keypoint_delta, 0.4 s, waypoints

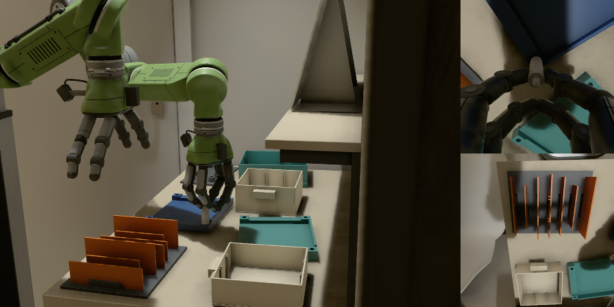R -203 243 883, 0 100 0, 23 0 97, 126, tips 18 -101 127, 18 102 129, -18 102 129, -18 -102 129. L -47 378 1061, 0 100 0, 78 0 63, 9, tips 19 11 146, 18 -14 145, -18 -5 145, -18 5 145. Base. Camera 447, -1 25 97, 100 2 0

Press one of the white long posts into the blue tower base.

R499499500500501500500501500t500500499i500501499m500501499r500499499 L499496500494500495508500506t500474486i500537478m500533476r500467476
